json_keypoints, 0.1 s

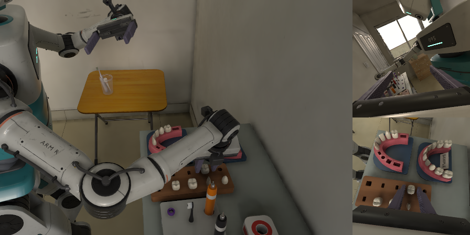R 551 -299 43, 9 35 -93, 97 -24 0, 40. L 355 65 330, -44 -90 -7, -84 44 -31, 128. Base. Camera 223 -821 690, 32 73 -60, 92 -38 2
{"right": {"points": [540.5, -341.8, 154.5, 521.5, -292.3, 42.7, 580.0, -306.5, 42.7]}, "left": {"points": [407.4, 173.0, 338.6, 292.3, 97.9, 307.1, 417.0, 33.1, 353.4]}, "base": [0.0, 0.0, 0.000]}

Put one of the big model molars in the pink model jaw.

{"right": {"points": [540.2, -342.0, 154.7, 540.7, -297.3, 42.8, 560.3, -302.1, 42.8]}}
